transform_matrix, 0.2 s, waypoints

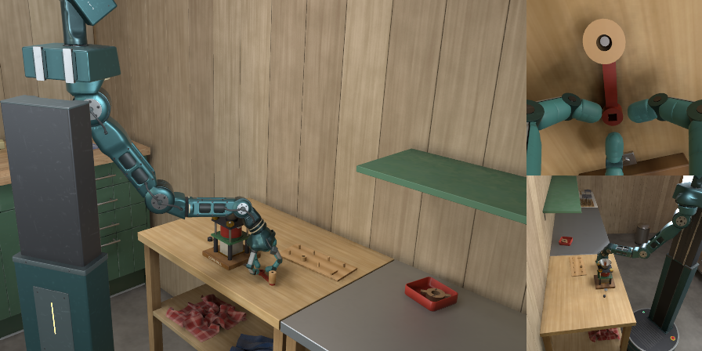R 317 -448 861, 0 0 -100, -24 97 0, 30, tips 0 -23 137, 20 12 136, -20 12 136. Base. Camera -1236 -938 1766, 90 28 -33, 31 -95 2
matrix: -0.970 -0.243 0.000 0.317 -0.243 0.970 0.002 -0.448 0.000 0.002 -1.000 0.861; gripper: 0.030; thumb: 0.000 -0.023 0.137; index: 0.020 0.012 0.136; middle: -0.020 0.012 0.136
base: 0.000 0.000 0.000

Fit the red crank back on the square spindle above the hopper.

matrix: -0.970 -0.244 0.001 0.317 -0.244 0.970 -0.001 -0.448 -0.001 -0.001 -1.000 0.851; gripper: 0.018; thumb: 0.000 -0.017 0.137; index: 0.014 0.008 0.136; middle: -0.014 0.008 0.136
